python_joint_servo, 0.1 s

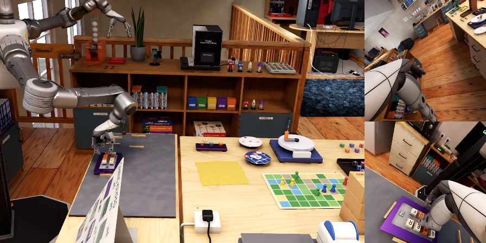R joints 14 79 -28 110 102 -100 -126, 383 -504 78, 6 -2 -100, -91 41 -6, 16, tips 15 28 134, 16 74 135, 7 47 80, -11 44 71. L joints 74 65 -44 124 69 -97 70, 618 213 440, 0 0 -100, -100 0 0, 104, tips 9 10 133, 25 -112 135, 6 -113 135, -11 -113 131. Torso joints 768. Base. Camera 142 -1939 804, 35 86 -37, 93 -37 4
right.servo_j([0.251, 1.379, -0.487, 1.922, 1.786, -1.752, -2.202])
right.gripper.move(0.016)
right.move_thumb(0.015, 0.028, 0.134)
right.move_index(0.016, 0.074, 0.135)
right.move_middle(0.007, 0.047, 0.080)
right.move_ring(-0.011, 0.044, 0.071)
left.servo_j([1.299, 1.134, -0.766, 2.170, 1.212, -1.688, 1.219])
left.gripper.move(0.104)
left.move_thumb(0.009, 0.010, 0.133)
left.move_index(0.025, -0.112, 0.135)
left.move_middle(0.006, -0.113, 0.135)
left.move_ring(-0.011, -0.113, 0.131)
torso.move(0.768)
base.move(0.000, 0.000, 0.000)

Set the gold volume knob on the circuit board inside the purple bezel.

right.servo_j([0.309, 1.324, -0.473, 1.917, 1.852, -1.722, -1.967])
right.gripper.move(0.019)
right.move_thumb(0.015, 0.025, 0.134)
right.move_index(0.017, 0.076, 0.135)
left.servo_j([1.299, 1.133, -0.767, 2.169, 1.212, -1.687, 1.218])
